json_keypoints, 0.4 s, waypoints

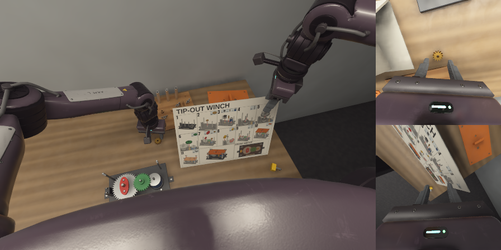R 408 -335 1173, 0 0 -100, 86 -51 0, 44. L 482 76 915, 0 0 -100, 23 97 0, 48. Base. Head -10 60. Camera 122 -14 1613, 49 -9 -87, -17 -98 0
{"right": {"points": [407.9, -335.1, 1293.0, 380.4, -318.7, 1173.0, 435.8, -351.7, 1173.1]}, "left": {"points": [481.8, 76.0, 1035.2, 489.7, 109.3, 915.3, 474.2, 43.5, 915.1]}, "base": [0.0, 0.0, 0.000], "head": [-0.174, 1.047]}

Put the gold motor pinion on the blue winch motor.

{"right": {"points": [407.9, -335.1, 1293.0, 380.4, -318.8, 1172.9, 435.8, -351.8, 1173.1]}, "left": {"points": [483.8, 76.8, 984.5, 491.4, 109.1, 864.4, 475.9, 43.4, 864.7]}, "base": [0.1, 0.1, 0.000]}
